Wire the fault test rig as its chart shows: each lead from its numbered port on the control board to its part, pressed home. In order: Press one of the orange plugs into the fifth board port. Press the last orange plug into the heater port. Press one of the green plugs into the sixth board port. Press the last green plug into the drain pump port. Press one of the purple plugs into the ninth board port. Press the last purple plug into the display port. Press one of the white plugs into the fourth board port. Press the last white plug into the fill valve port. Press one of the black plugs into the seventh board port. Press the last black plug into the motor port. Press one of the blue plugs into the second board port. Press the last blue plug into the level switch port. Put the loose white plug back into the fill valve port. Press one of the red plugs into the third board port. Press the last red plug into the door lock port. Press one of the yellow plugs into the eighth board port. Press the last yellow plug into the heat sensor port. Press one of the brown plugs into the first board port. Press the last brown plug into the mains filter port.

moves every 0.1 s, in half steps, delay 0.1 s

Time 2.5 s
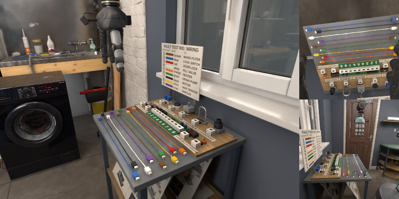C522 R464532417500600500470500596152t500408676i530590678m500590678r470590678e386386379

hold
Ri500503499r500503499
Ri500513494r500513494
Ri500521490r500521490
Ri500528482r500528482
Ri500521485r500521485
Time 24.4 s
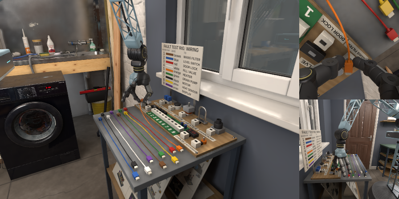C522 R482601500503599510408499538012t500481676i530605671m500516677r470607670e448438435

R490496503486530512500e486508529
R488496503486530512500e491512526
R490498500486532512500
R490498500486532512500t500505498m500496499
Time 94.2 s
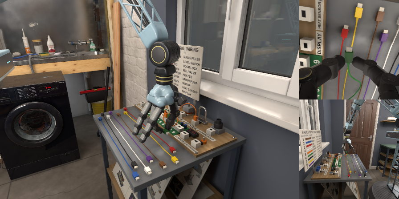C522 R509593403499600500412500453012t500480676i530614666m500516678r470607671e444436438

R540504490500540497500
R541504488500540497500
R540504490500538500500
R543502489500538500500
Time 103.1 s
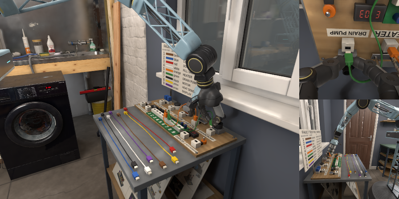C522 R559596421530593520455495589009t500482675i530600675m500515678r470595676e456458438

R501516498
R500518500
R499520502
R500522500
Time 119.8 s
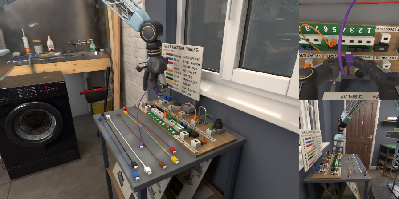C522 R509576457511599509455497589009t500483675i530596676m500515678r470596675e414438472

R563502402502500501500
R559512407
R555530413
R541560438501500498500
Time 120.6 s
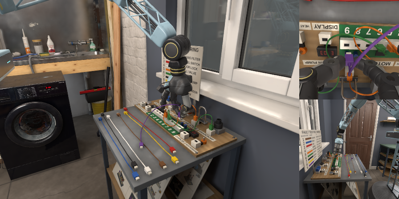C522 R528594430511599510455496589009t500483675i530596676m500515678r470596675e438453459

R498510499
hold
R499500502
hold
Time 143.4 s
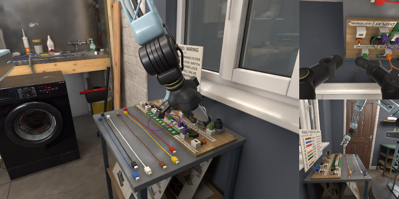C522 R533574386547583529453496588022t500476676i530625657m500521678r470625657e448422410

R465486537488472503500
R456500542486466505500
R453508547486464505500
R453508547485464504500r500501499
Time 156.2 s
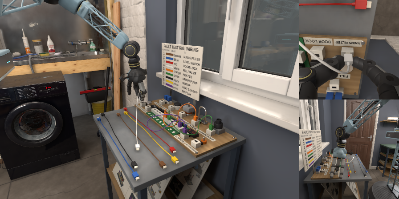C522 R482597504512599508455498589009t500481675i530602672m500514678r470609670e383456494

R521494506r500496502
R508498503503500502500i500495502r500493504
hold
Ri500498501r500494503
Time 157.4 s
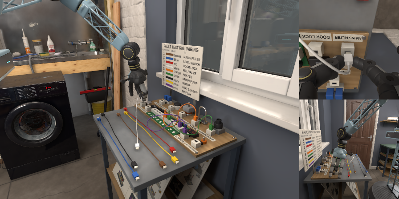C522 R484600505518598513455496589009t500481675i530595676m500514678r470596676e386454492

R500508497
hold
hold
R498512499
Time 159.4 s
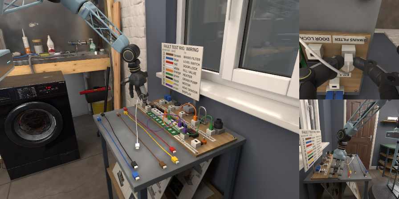C522 R484602505518597513455496589014t500479675i530595676m500517678r470597676e387456492

Rt500493500i500510495m500507500r500509495
Rt500493500i500519489m500508500r500516491
R500500500t500496500i500520488m500506500r500521487
R500500500499500502500t500499500i500519487r500518487
R502500501493500510500t500501500i500513490r500510492
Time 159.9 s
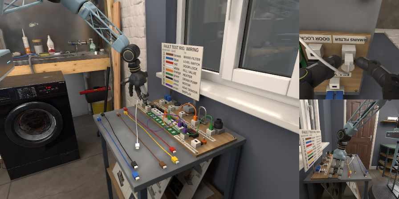C522 R484602505518597513455496589027t500473675i530612666m500524678r470614666e387456493

R502498501486500519500i500509493r500505496
R502496501482500524500i500505496r500503497
R501498498482494524500r500505496e526534502
R501498498486464515500i500501499r500505496e536504489
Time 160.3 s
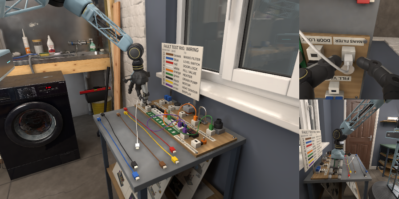C522 R484601505505600504455499589026t500474675i530624657m500524678r470618663e390463494

R501500498494432505500m500499500
R500498500499414502500r500505496
R500500500502410501500
R502500501502410501500
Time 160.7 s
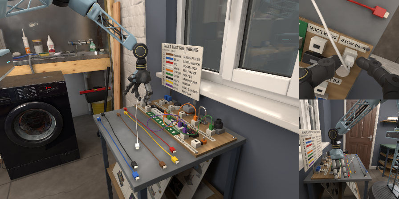C522 R484601504500600500418500557026t500474675i530624657m500523678r470623659e396458490

R501500498500410500500
R498498499500408500500r500501499
R499498502500408500500e531472475
R500500500500408500500
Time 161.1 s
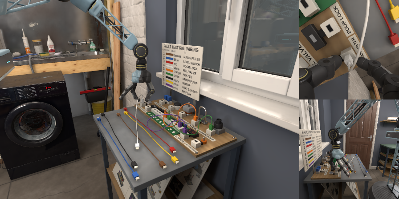C522 R484601504500600500400500493026t500474675i530624657m500523678r470624657e402453486

R500500500500432500500
R498500499500468500500
hold
Rt500499500
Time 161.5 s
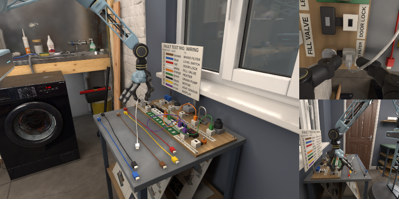C522 R484601504500600500411500455026t500474675i530624657m500523678r470625657e405451483

Rt500503500m500497500
Rt500504500m500496500
Rm500496500
Rt500504500m500496500
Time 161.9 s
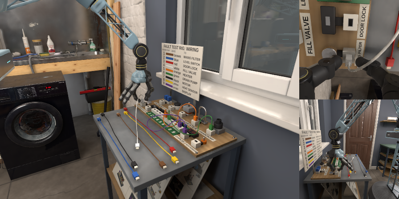C522 R484601504500600500411500455021t500476675i530624657m500521678r470625657e405451483

Rt500504500m500496500
Rt500504500m500496500
Rt500504500m500496500
Rt500504500m500496500
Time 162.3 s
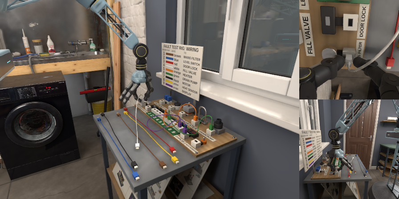C522 R484601504500600500411500455012t500480675i530624657m500516678r470625657e405451483

Rt500499500m500496500
Rm500499500
Rt500507497i500497503m500488495r500497503
Rt500516493i500494505m500477488r500493506
Rt500522491i500493506m500469483
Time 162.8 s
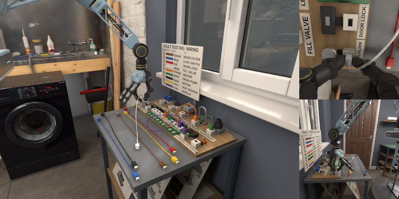C522 R484601504500600500411500455008t500482675i530623658m500513678r470624658e405451483

Ri500492506r500492506
R500486500i500492506r500492506
R500466500i500492506r500492506
R501442498i500492505r500492505
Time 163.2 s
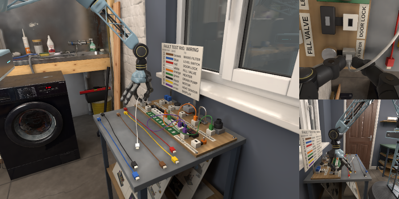C522 R484601504500600500411500455005t500484675i530614665m500513677r470614665e404449483

R502424494i500492505r500492505
R505420486499500502500i500492505r500492505
R512416477i500492505r500492505
R526428455498500503500i500492505r500492504
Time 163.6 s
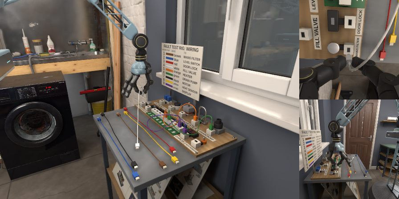C522 R485585503500600500411500455005t500484675i530605671m500513677r470605671e400438479

R540454430i500493504r500495502
R553480412
R556492407498500503500r500496502e556490462
R556498405
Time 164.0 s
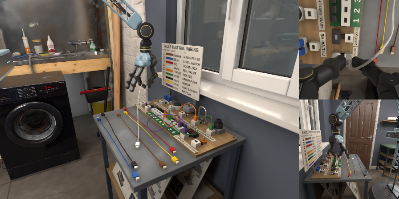C522 R493576488499600500411499455005t500484675i530598676m500513677r470598675e408433472

R558502406
R555512409499500502500
R551526415498502503500
R539552434
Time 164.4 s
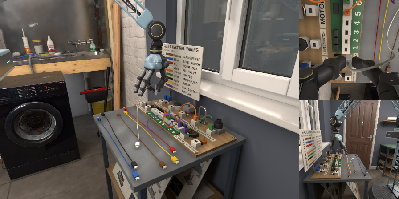C522 R505578468497600499411497455005t500484675i530597676m500513677r470595676e420435465

R525578459
R512582477
R507568488
R504540495
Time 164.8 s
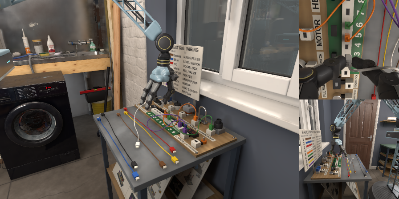C522 R510593460496600498411495456005t500484675i530597676m500513677r470595677e429446464

R501516498
R500502500
hold
hold
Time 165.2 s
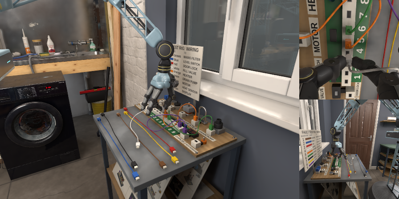C522 R510596460496600498410496456005t500484675i530597676m500513677r470595677e429447465

R500500500500498500500
R502504501498498499500
R503510502497498498500
R500516503
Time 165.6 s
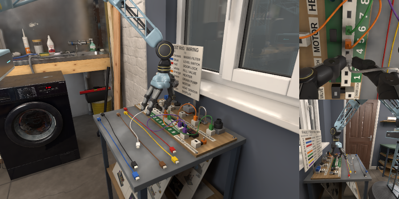C522 R511597460497600497411496455005t500484675i530597676m500513677r470595677e429448465

R499518502
R500518500501500498500
R501518498
R498522499
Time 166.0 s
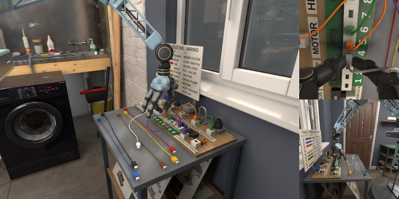C522 R511600460498600497411497454005t500484675i530597676m500513677r470595677e430450466

R498526499
R498522499
hold
hold
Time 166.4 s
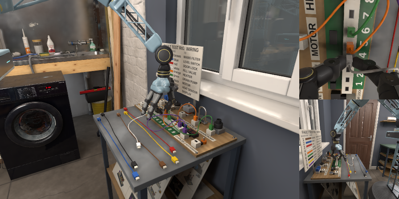C522 R511602460498600497411497455005t500485674i530597676m500513677r470595677e430451466

hold
R500506500t500514495i500499500m500476489r500499500
R500498500t500512496m500479491
R500496500t500507497i500507496m500486494r500507496
Rt500499499i500517490m500498498r500519489
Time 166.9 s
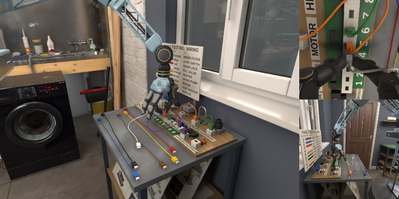C522 R511602460498600497411497455006t500484675i530596676m500513677r470594677e430451466

Rt500493501i500523485m500507501r500523486
Rt500492501i500522484m500509501
Rt500492501i500514490m500509501r500513491
Rt500496500i500508494m500505500r500509493
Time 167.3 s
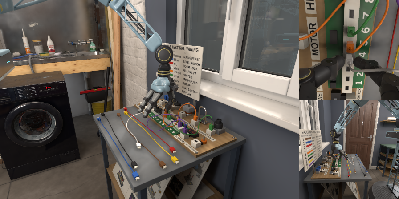C522 R511601460498600497411497454020t500477676i530622659m500521678r470617663e430451466

Rt500498500m500501500r500507494
R500496500
R500474500
R500446500e486462492
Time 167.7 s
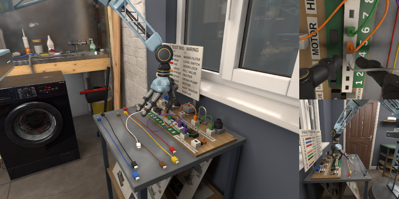C522 R511600460498600497411497454023t500475676i530625657m500522678r470624657e429450466

R500414500e477442488
R500398500t500501500m500498500
R496402495i500499500m500496499r500500501
R488420483t500504499i500496503m500494498r500497503
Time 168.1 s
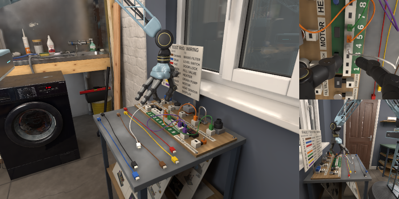C522 R511580460498600497411497454021t500476676i530624657m500521678r470625657e423437463

R469456457500502500500t500500501i500500499m500499500r500500501
R453490435t500501500m500502500
R441516419503504500500i500503498m500503501
R438526412503504500500r500501499
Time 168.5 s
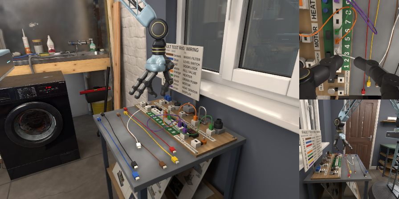C522 R503575450499600498411498455019t500477676i530623657m500519678r470624657e420429460

R438536409
R439542415502502501500
R442552417
R445558419500502500500e547494443
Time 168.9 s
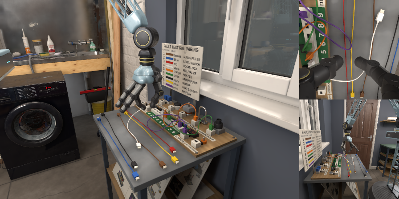C522 R489585430499600500410499457020t500477676i530625657m500520678r470625657e425422449

R447562421e555500436
R449560425e557506433
R458550439e550510440
R469536457e539508451
